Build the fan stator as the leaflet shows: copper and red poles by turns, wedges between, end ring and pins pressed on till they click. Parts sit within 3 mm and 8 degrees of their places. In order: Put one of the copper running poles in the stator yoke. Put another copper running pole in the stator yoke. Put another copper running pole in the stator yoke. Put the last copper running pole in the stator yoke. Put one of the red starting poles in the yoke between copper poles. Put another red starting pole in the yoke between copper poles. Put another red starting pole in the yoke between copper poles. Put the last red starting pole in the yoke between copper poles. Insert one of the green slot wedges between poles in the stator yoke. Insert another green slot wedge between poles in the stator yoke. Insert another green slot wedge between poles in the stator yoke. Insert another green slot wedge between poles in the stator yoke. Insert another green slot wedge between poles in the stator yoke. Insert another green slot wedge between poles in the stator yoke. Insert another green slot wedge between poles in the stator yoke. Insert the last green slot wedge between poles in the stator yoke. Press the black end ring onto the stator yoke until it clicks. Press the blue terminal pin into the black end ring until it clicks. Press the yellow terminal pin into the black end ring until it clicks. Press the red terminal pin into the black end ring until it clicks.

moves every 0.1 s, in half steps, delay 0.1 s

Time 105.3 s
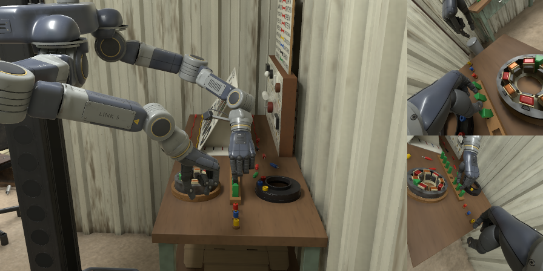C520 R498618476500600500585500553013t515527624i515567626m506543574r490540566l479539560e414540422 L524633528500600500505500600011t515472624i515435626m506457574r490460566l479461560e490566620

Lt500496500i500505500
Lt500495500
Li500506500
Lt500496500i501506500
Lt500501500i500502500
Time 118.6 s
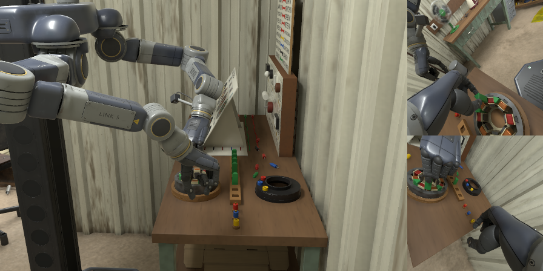C520 R498618476500600500585500553013t515527624i515567626m506543574r490540566l479539560e414540422 L489620525499600500542500591003t515466624i516441625m506455562r489457556l478458551e491559623

L500510506
L498512504
L498508502
hold
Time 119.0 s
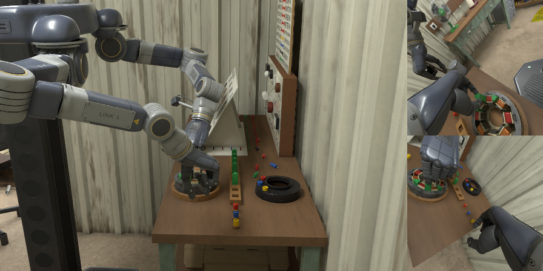C520 R498618476500600500585500553013t515527624i515567626m506543574r490540566l479539560e414540422 L489623526499600500542500591003t515466624i516441625m506455562r489457556l478458551e491561624

hold
hold
L498510502
L498522502
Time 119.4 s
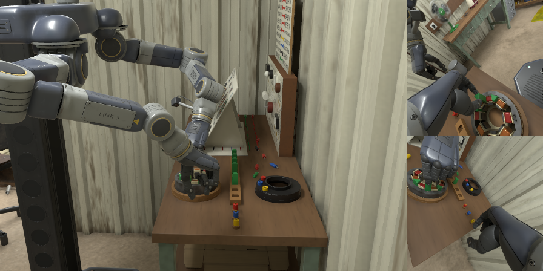C520 R498618476500600500585500553013t515527624i515567626m506543574r490540566l479539560e414540422 L489623526499600500542500591003t515466624i516441625m506455562r489457556l478458551e491561623

L498528500e500510492
L498528500
L498522500
L498512500
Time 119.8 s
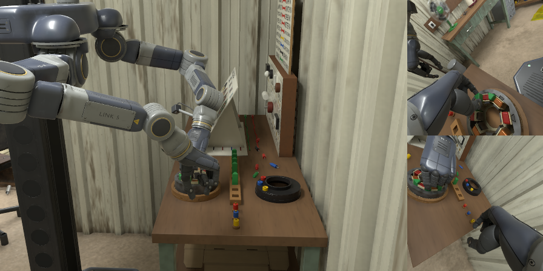C520 R498618476500600500585500553013t515527624i515567626m506543574r490540566l479539560e414540422 L489630526499600500542500591003t515466624i516441625m506455562r489457556l478458551e490564622

L498504502
hold
hold
Lt501495499i501505499
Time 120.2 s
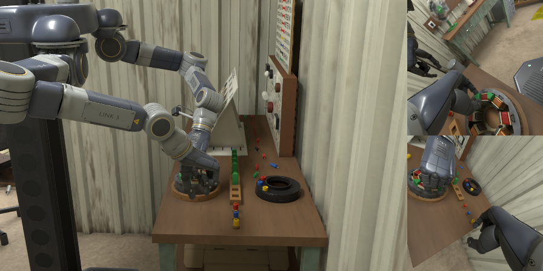C520 R498618476500600500585500553013t515527624i515567626m506543574r490540566l479539560e414540422 L489630526499600500542500591003t515466624i516441625m506455562r489457556l478458551e490564622

L498500502t500498500i500502500
Lt500501500i500499500
Lt500502500i500498500
Lt500502500
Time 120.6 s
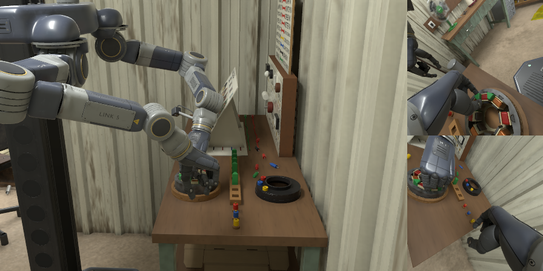C520 R498618476500600500585500553013t515527624i515567626m506543574r490540566l479539560e414540422 L489630526499600500542500591006t515468624i516439625m506455562r489457556l478458551e490564622

hold
Lt500501500i499498500m500500502r500501502l500500501
Lt500502500m500501505r500502504l501502503
Li499498500m500503506r501504505l500501503
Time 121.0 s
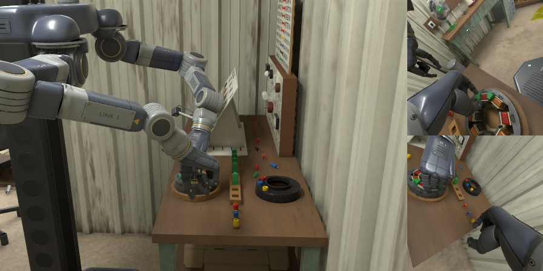C520 R498618476500600500585500553013t515527624i515567626m506543574r490540566l479539560e414540422 L489630526499600500542500591008t515469624i515437625m506455563r490457557l478458552e490564622

Lm500500505r500501506l501502505
Lm500500503r500500504l500500503
Lm500500502r500499503l500500503
L498496502m500500502r500500502l500500502
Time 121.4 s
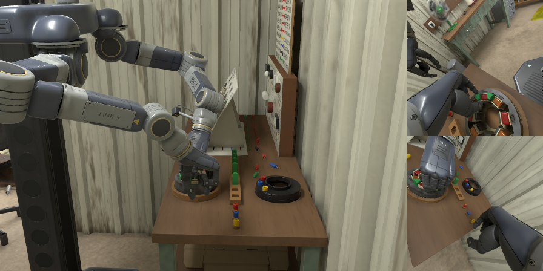C520 R498618476500600500585500553013t515527624i515567626m506543574r490540566l479539560e414540422 L489630526499600500542500591009t515470624i515435626m506456569r490459563l478460557e490564622

L500480502m500500502r500500502
L506466504502498502500m500500502
L533468514504490508500m500500502r500500501l501500501
L566480524507480516500m500500502e502490502
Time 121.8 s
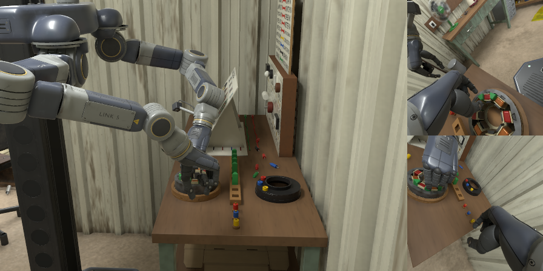C520 R497618476500600500585500553013t515527624i515567626m506543574r490540566l479539560e414540422 L492625527497600502539499592009t515471624i515435625m507457572r490459565l478460559e491562623

L598492536508470526500m500500502e502498496
L619498541508466530500e503504484
L619500541506466530500e506508470
L602500538504468528500m500499501e508504463
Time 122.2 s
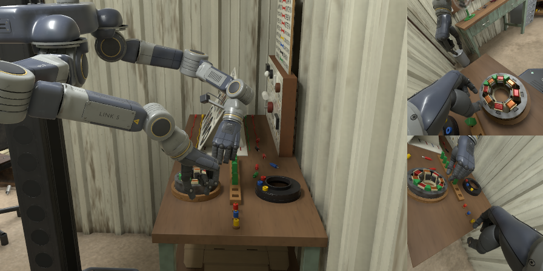C520 R498618476500600500585500553013t515527624i515567626m506543574r490540566l479539560e414540422 L515624535475597504516500599009t515471624i515435625m507457573r490459566l479460559e491562620

L566506526503478518500
L531510514500490508500
L508506508500496502500
L502502504
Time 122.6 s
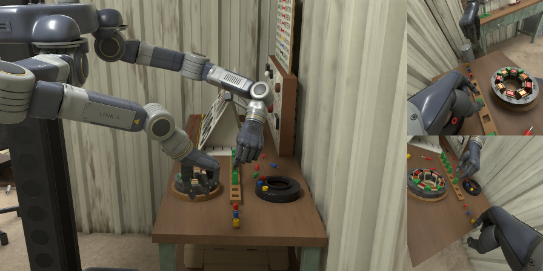C520 R498618476500600500585500553013t515527624i515567626m506543574r490540566l479539560e414540422 L524625538465594501505501600010t515471624i515435625m507456574r490459566l479460559e492563616

hold
hold
hold
L498506502
L500516502
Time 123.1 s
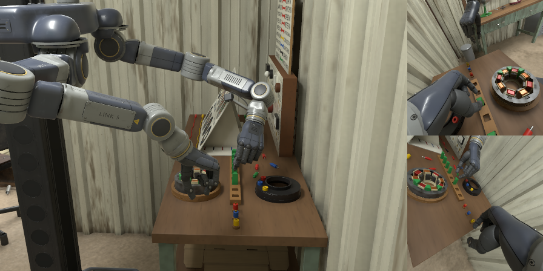C520 R498618476500600500585500553013t515527624i515567626m506543574r490540566l479539560e414540422 L525626538466594502505500600010t515471624i515435625m507456574r490459566l479460559e492563615

L500522502
L498524502
L498522502
L498518502
